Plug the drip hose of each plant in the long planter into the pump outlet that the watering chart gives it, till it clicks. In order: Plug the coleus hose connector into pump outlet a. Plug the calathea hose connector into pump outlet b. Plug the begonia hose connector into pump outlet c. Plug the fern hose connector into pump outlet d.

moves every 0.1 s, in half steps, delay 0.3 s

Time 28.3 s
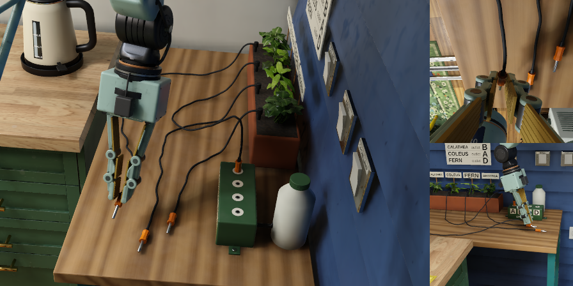C535 R466685465489595471596503473014e453504433

R551480518528526489500
R551482518526526489500
R552484516527526487500
R554486517525526486500
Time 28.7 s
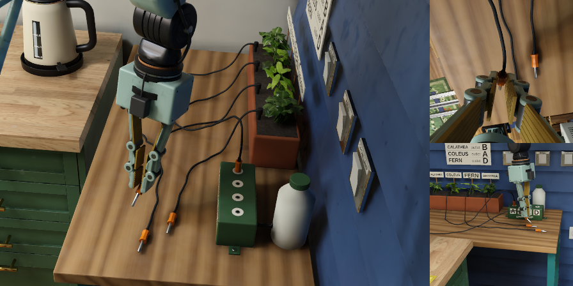C535 R475681468489599490591506458014e457496420

R552486516525526484500
R553488518524528483500
R552488514522528483500
R554490515521526480500
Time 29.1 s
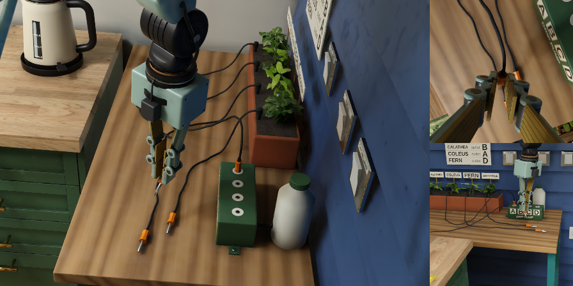C535 R487677472497599512580509441014e458492411

R554494515521526478500
R554496515520526476500
R557500509516526474500
R557502507515524474500
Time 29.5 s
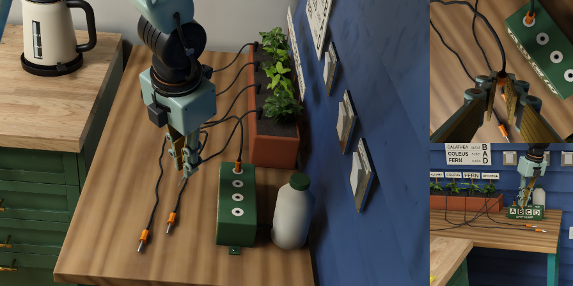C535 R499674475512596526569511428014e458490406

R552502505512524470500
R546504507510524468500
R536504506507524464500
R531504503505522465500
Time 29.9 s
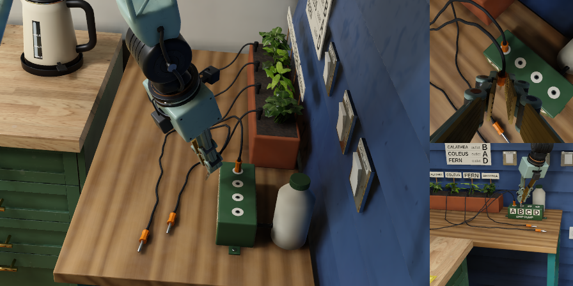C535 R511673478532589534556511418014e458491408

R519504501502516468500
R511504500499512474500
R505504504498508482500
hold
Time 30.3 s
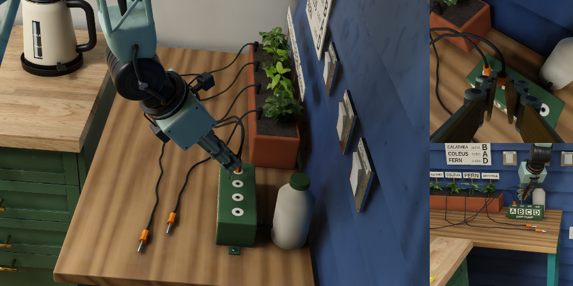C535 R520673479555577532545506411014e456496419

hold
hold
hold
hold
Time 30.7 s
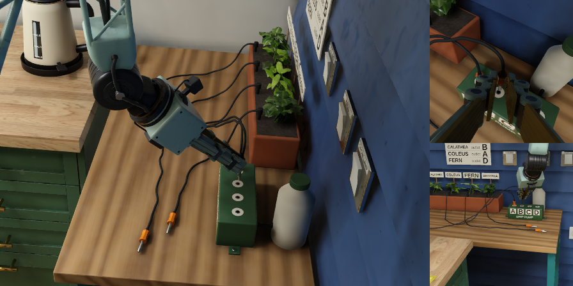C535 R521674479566569528540500408014e454501428

R498508499
R497516501
R499520502
R500520500
R500512500
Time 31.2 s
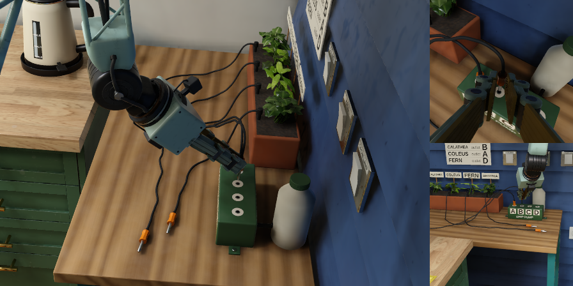C535 R521674479566570528540500408014e454501429

hold
hold
hold
R500510500
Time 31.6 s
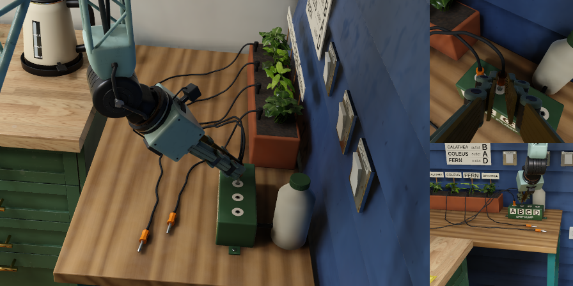C535 R521678479566569528540500408014e455504433

R500520500
R500526500
R498526499
R501522498
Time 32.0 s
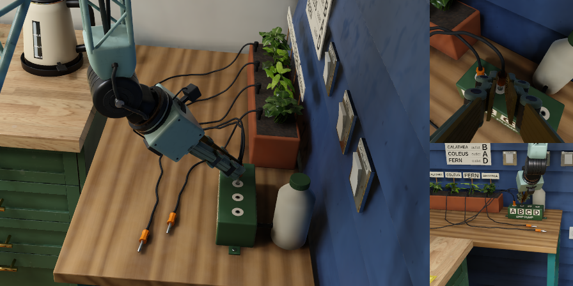C535 R521679479566570528540500408014e456504433

R500526500
R502528501
R502524501
R500516500
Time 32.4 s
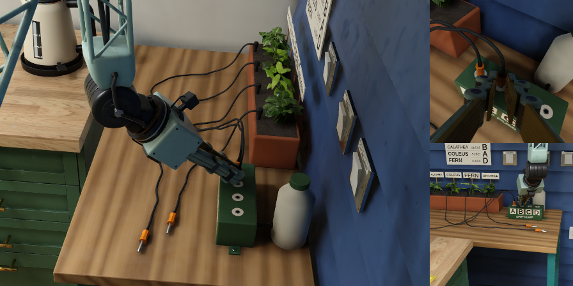C535 R521682479567568529540500408014e457508437

hold
hold
R500504500
R500500500
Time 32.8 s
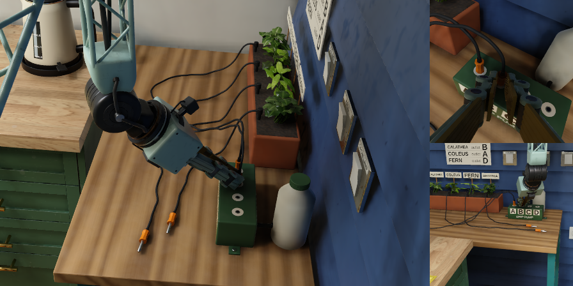C535 R521685479567568529540500408014e458510440

R500498500
hold
hold
R499498502500500500518
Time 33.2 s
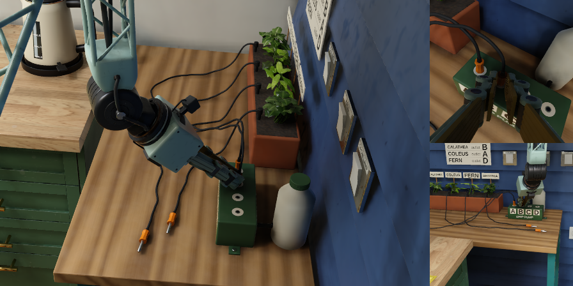C535 R521684479566570528539500408014e458509439

hold
hold
R500500500
hold
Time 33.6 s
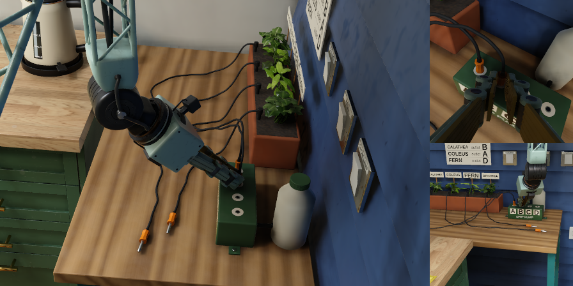C535 R521684479566570528540500408016e458509438

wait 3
R496498499499498502500
R493494497500498504500
R490490494499494514500
R487488495498488523500
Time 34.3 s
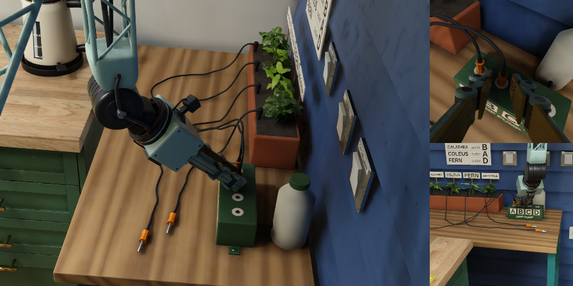C535 R521684479566570528540500408032e458509438

R483486493495484528500
R477486493494482532500
R474486494491478533500
R472486494490476532500
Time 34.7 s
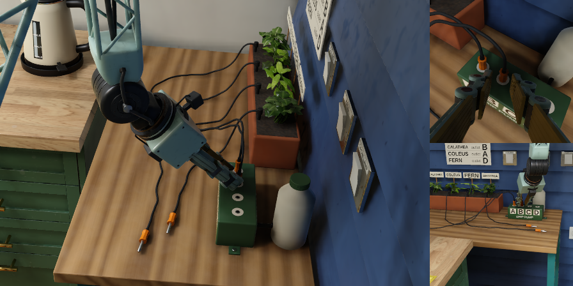C535 R519683478559575530543502410032e459504431

R471490493487476529500
R472492495485476526500
R471496497484474526500
R471500497482474523500
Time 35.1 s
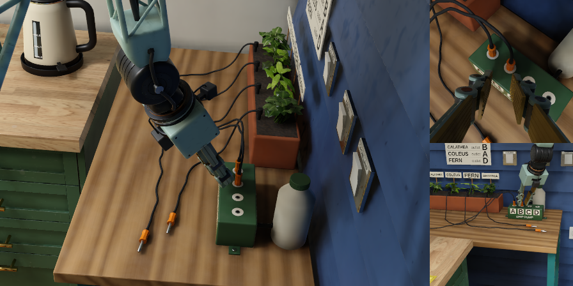C535 R514680477541585532553507415032e461496416

R470502499481474521500
R470502501478472519500
R472508500478472519500
R474514501476472517500
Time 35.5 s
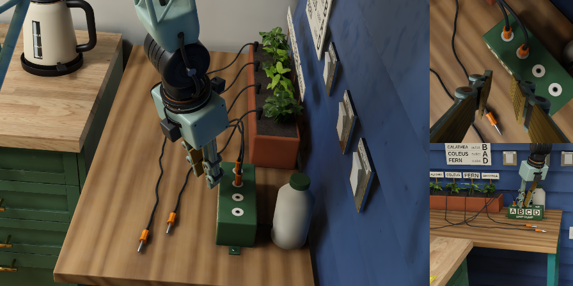C535 R508680475520594528566508425032e463494411

R474516501477474515500
R476520501475474514500
R478520500474474511500
R480522503474474511500
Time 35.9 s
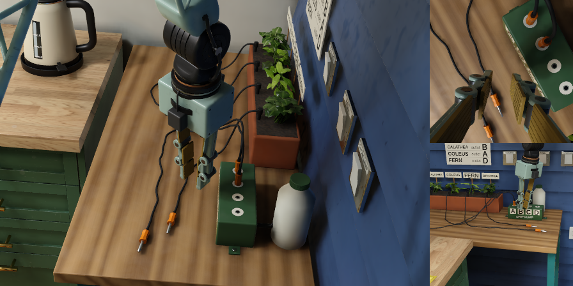C535 R502681475502599514579507440032e465496414

R480522501472474511500
R483524500473474509500
R484526502471474508500
R487524501470474505500
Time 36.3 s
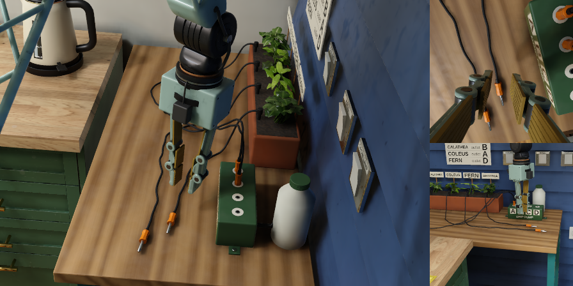C535 R497685475493600495589504455032e468503424

R490522503471474504500
R494520500471476504500
R498514499473480502500
R500510500478486500500
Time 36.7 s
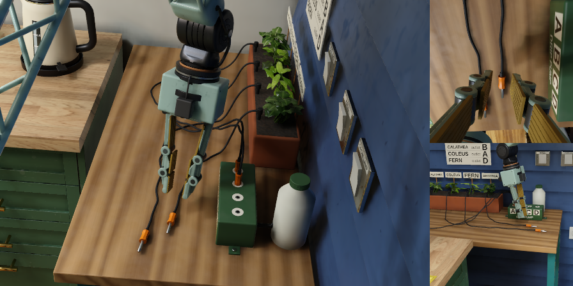C535 R494690475490596473596503472032e469513438

R498504499488492498500
R500504500496496499500
R500500500
hold
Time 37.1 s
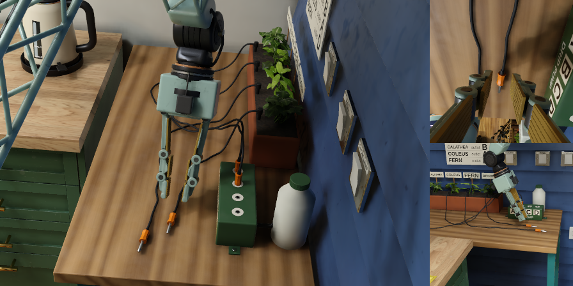C535 R493693476493589455599501486032e468523450

R499502497
R498508482500502500500
R497516469
R497528469500502500500
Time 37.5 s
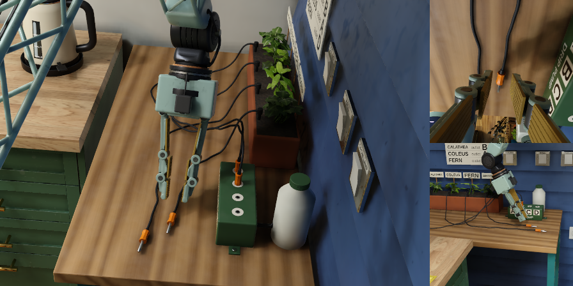C535 R493693476494588453599500487032e467524451

R497536480500504500500
R498534493
R499522497
R500510500
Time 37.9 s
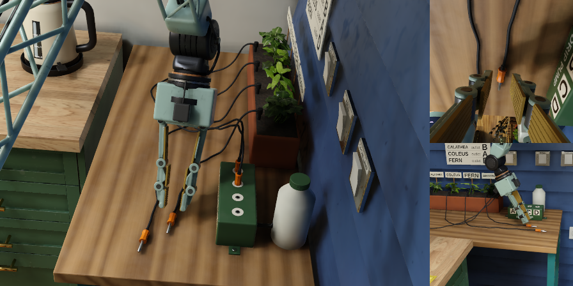C535 R492696471493588454599500486032e469524451

hold
R500500500
R500500500500500500468
hold
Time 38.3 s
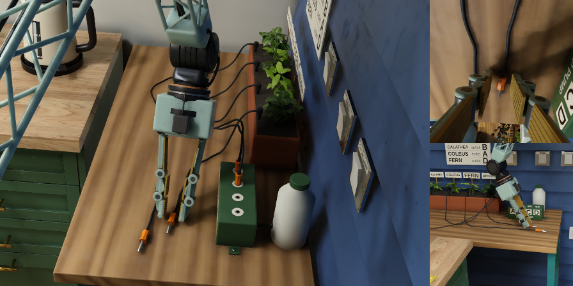C535 R492702470493588453599500485032e470527453

R500500500
hold
hold
hold
hold
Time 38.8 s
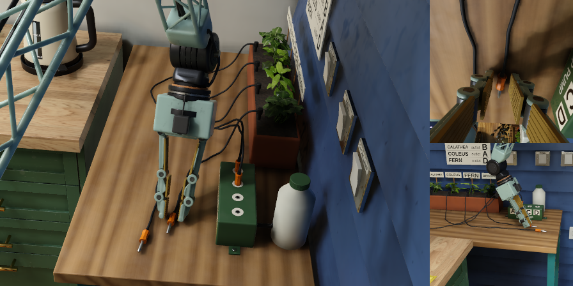C535 R492702470493588453599500485022e470527453

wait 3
R500496500504504500500
R500490500509508499500
R500484500518516498500
R501482503524522499500
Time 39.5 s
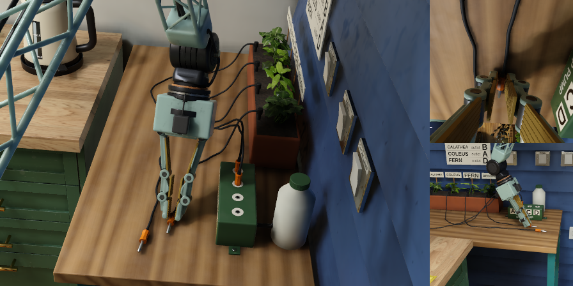C535 R492702470493588453599500485014e470527453

R502476501529526498500
R504472501529528498500
R504470500527528496500
R506470500526528495500
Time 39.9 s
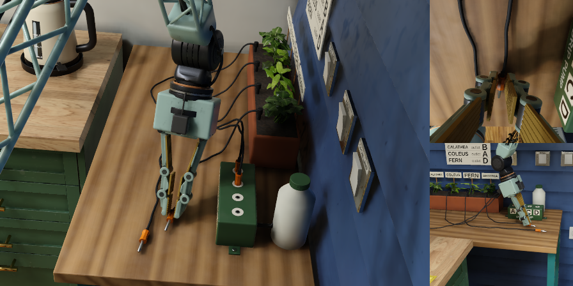C535 R492699470490593464597500475014e471520446

R508470501526528495500
R510472502526528493500
R510474502524528492500
R513472501523528490500
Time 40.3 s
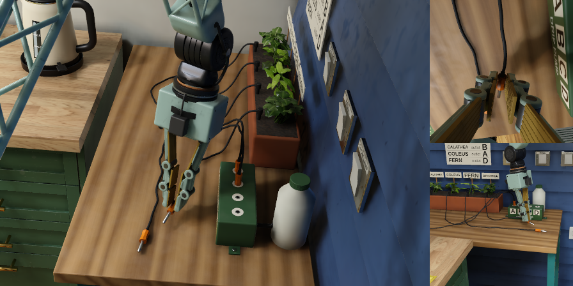C535 R493694470488598482591503459014e471509432

R514472501521528489500
R515474499521528489500
R517476500520528486500
R517476500519528484500
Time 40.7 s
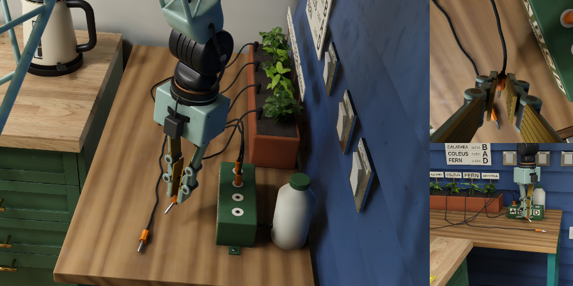C535 R495688470493600504580508440014e468500420

R517478500519528484500
R520480499517528483500
R522482498516528481500
R523482501515528478500
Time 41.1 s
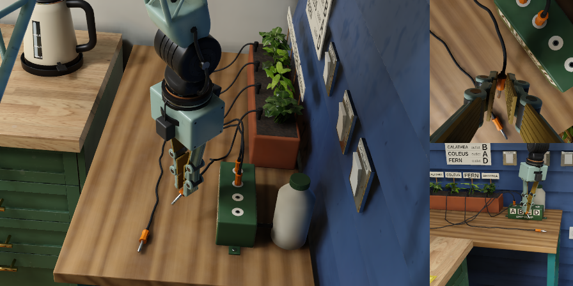C535 R498682470505598519566511426014e464494411

R524488499513528477500
R526492495511528477500
R527490498510526474500
R528492500509526471500
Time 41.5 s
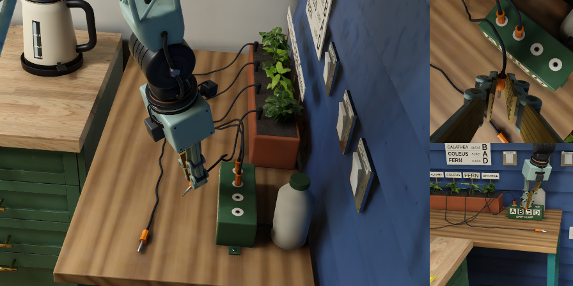C535 R503678471522593528552513415014e458491407

R526494499505524470500
R528496500504524467500
R528496500502524467500
R528500500500524466500
